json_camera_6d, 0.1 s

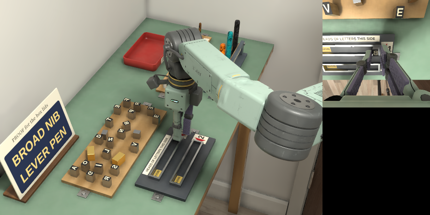R 46 57 1289, -1 79 62, 40 -56 73, 19. Base. Camera 1685, 1 -79 -62
{"arm": {"position": [0.046, 0.057, 1.289], "rotation": [-0.918, -0.253, 0.306, 0.397, -0.561, 0.726], "gripper": 0.019}, "base": [0.000, 0.000, 0.000]}

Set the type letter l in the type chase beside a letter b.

{"arm": {"position": [0.046, 0.051, 1.284], "rotation": [-0.918, -0.253, 0.306, 0.397, -0.561, 0.726], "gripper": 0.019}, "base": [0.000, 0.000, 0.000]}
